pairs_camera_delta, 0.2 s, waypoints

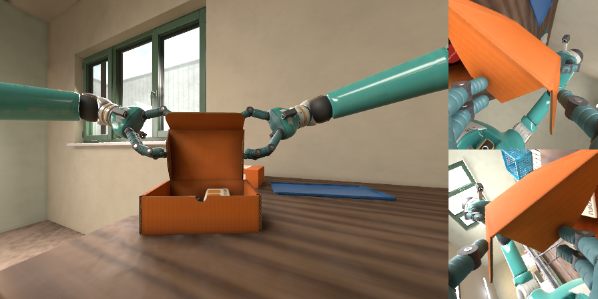R 45 -34 376, -93 32 -16, 36 87 -34, 80, tips 0 -49 146, 12 49 147, -12 48 146. L -137 -36 373, 94 32 -12, 34 -86 37, 80, tips 0 49 145, 12 -48 146, -12 -48 147. Base. Head 0 0. Camera 160, 0 -100 0

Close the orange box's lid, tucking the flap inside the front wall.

R: position x=+1 y=+8 z=-15 rotation rx=+6.9 ry=+0.0 rz=+0.6 grip=-1 thumb thumb_x=+0 thumb_y=+0 thumb_z=+0 index index_x=+0 index_y=-1 index_z=+0 middle middle_x=+0 middle_y=+0 middle_z=+0 | L: position x=+0 y=+8 z=-15 rotation rx=+7.5 ry=+0.0 rz=-0.5 grip=-1 thumb thumb_x=+0 thumb_y=+0 thumb_z=+0 index index_x=+0 index_y=+1 index_z=+0 middle middle_x=+0 middle_y=+0 middle_z=+0
